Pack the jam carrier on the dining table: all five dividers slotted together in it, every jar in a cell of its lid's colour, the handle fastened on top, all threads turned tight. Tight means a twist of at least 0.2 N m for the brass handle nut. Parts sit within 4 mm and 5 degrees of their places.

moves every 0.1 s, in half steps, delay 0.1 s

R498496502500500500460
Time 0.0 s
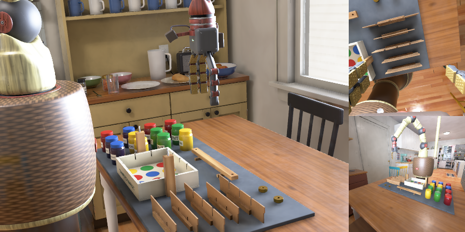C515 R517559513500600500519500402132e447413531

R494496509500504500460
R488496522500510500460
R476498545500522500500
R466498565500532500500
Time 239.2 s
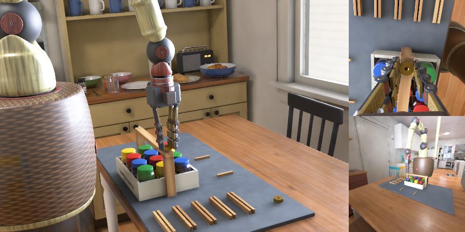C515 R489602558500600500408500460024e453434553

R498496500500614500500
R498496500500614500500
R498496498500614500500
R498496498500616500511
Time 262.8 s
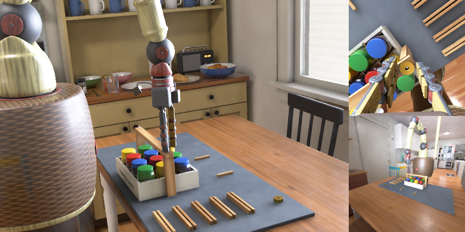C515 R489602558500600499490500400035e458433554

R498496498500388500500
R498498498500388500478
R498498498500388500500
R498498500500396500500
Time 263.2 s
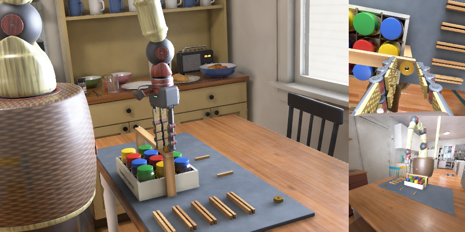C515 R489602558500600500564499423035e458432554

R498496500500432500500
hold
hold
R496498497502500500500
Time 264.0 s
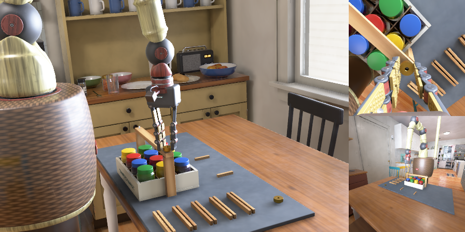C515 R489602558501600500593500464024e459432554

hold
R498498498500540500500
R498498498500580500500
R496498497500600500500
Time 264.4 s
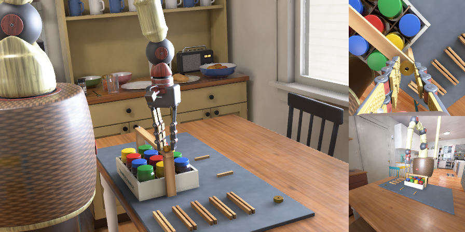C515 R489602558501600500589499455024e459432554

R496498497500602500500
R496498497500602500500
R496498497500602500500
R496498497500602500500
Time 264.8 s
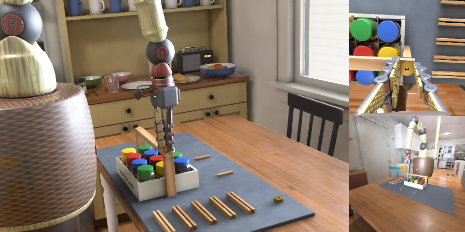C515 R489602558500600500538500407024e459432554

R496498499500602500500
R496498499500602500500
R496498499500596500500
R496498499500576500500
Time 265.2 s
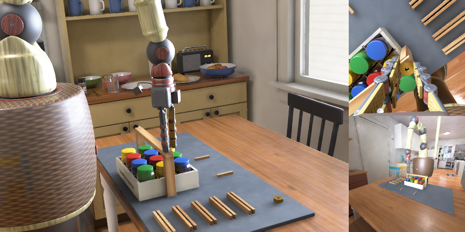C515 R489602558500600500466500406024e458433554

R496498499500554500500
R496498499500540500500
R496498499500538500500
R496498499500538500500
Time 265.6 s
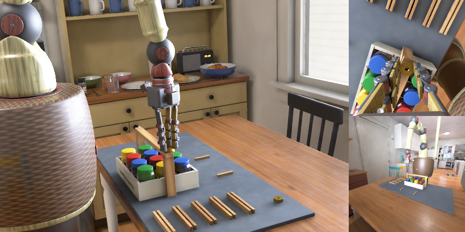C515 R489602557500600500429500429024e458433554

R496498499500538502500
R496498499500536502500
R496498499500536500500
R496498499500538500500
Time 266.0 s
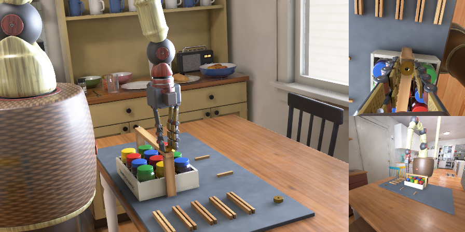C515 R489602557500600500413500451024e458433554

R496498499500538500500
R498498500500538500500
R498498500500536500500
R498498500502538500500
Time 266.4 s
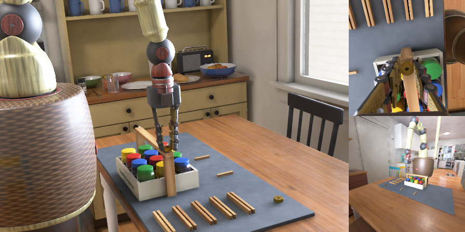C515 R489602557500600500403500476024e458433554

R498498500502538500500
R498498500500538500500
R498498500500536500500
R498498500500498500500
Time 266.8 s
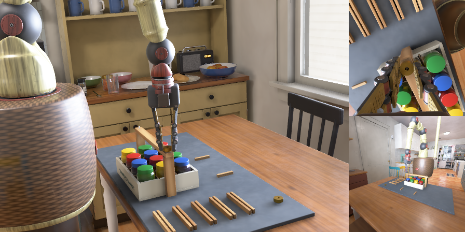C515 R489602557500600500400500502024e458433553

hold
hold
hold
hold
R498498498500510500500
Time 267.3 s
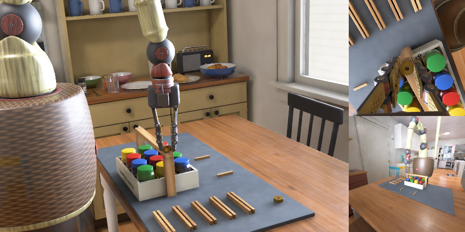C515 R489602558500600500400500502024e458433553

R498498498500520500500
R498498498500528500500
R498498498500528500500
R498498498500518500500
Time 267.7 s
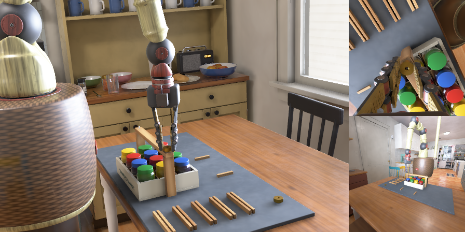C515 R489602558500600500401500512024e458433553

hold
hold
R498496500500516500500
R498496500500528500500
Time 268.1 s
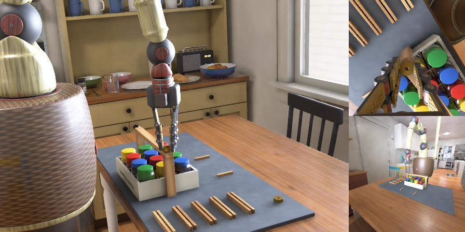C515 R489602557500600500402500520024e458433553

R500496500500534498500
R500498500500534498500
R500498498500522500500
R500496498500510500500
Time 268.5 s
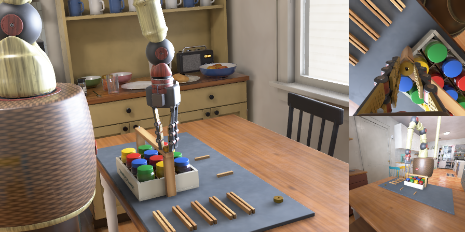C515 R488602558500600500408500540024e458433554

hold
hold
R500496498500500500516
hold
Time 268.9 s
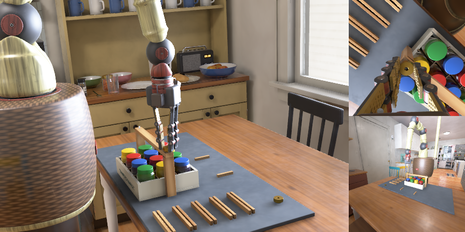C515 R489602558500600500410500543024e458433554

hold
hold
hold
hold
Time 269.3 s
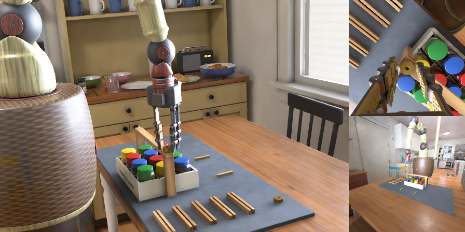C515 R489602558500600500410500543039e458433554

R496496497
R496482497
R498466498502500498504
R505460497502494498500
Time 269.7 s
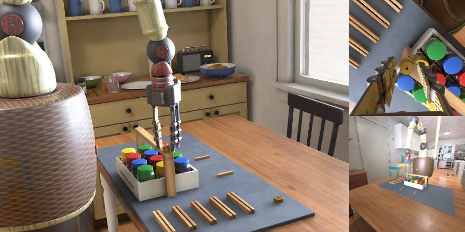C515 R489600557500600500410500543040e457432553

R513466494500486500500
R539476488500476500500
R562482482500468500500
R579490475500462502500
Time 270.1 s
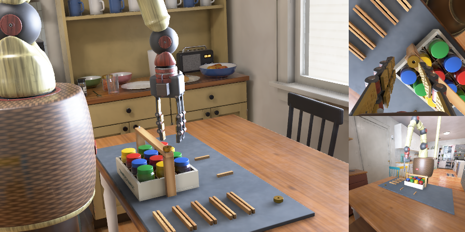C515 R494594556501600500405500532044e454428552

R588492473500460500500
R590496471500460500500
R590496471500462498500
R590496473500460498500
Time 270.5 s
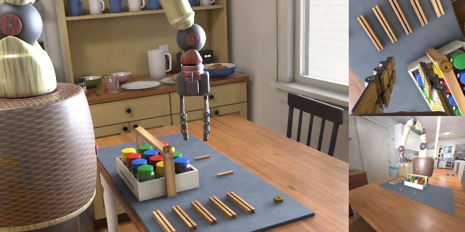C515 R513593551499600500400499504044e461431548

R590496473498460498500
R592496473498460498500
R590496473500460498500
R592496471500460498500
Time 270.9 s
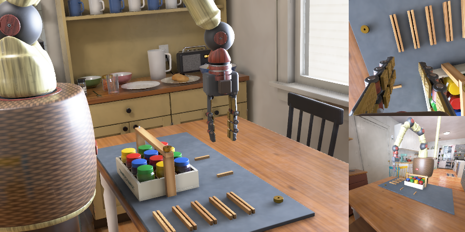C515 R532593545500600500403500475044e470437545

R590496473500460498500
R590496473500460498500
R588498473500462498500
R581506476498462498500
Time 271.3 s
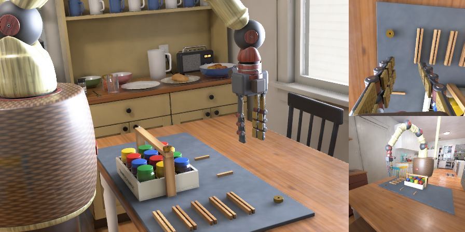C515 R551593540499600501414500449044e478445542

R570518482498460498500
R553534485500460498500
R539550488500460498500
R521568494500460498500
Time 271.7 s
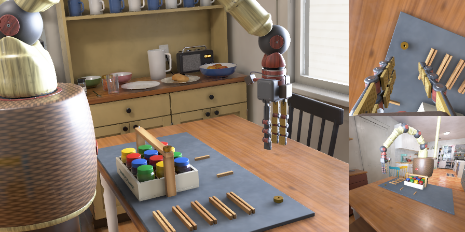C515 R565599536499600501432500427044e487456540

R509582497500460498500
R500590500500462498500
R498590502501462496500
R498578502501466496500
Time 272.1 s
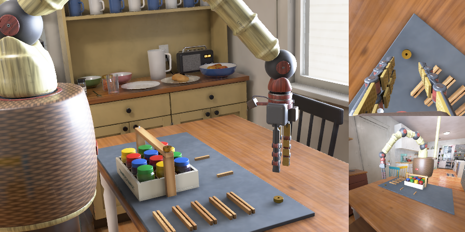C515 R568617535499600501455500411044e493470539

R496564501500472498500
R498540502498482498500
R496524501498488498500
R498508502
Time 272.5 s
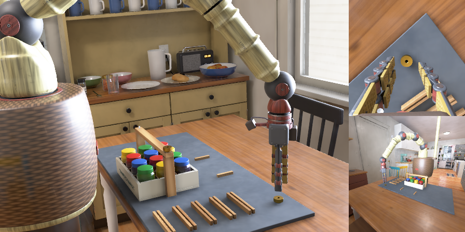C515 R568629535500600500472500404044e496481539

hold
hold
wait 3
R498494502
hold
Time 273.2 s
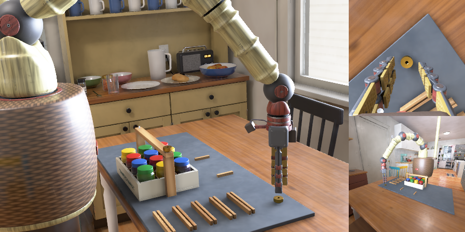C515 R568630535500600500473500404044e496482539

hold
hold
R496508501
R494520501
R494536501
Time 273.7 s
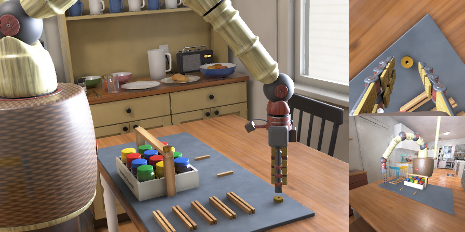C515 R568630535501600500473500404044e496482539

R496540501500502500500
R496534501
R498520502
R498506500
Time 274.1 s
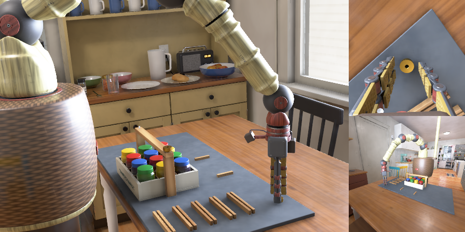C515 R567639536500600500472500404044e498489539

hold
hold
R498496502500500500471
R498498502
